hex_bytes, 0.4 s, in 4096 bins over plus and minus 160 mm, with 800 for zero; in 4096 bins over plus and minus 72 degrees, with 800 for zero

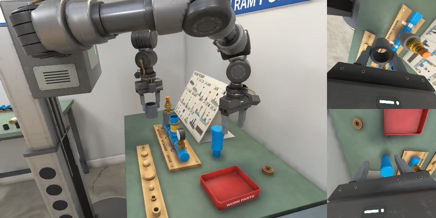R 235 329 584, 0 100 0, -87 0 -49, 71. L -75 296 755, 0 100 1, 90 0 43, 57. Base. Camera 491, -2 38 92, 100 6 0

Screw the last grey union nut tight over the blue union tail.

80080080080080080059C4CFA7D6218018064CE88F800800800
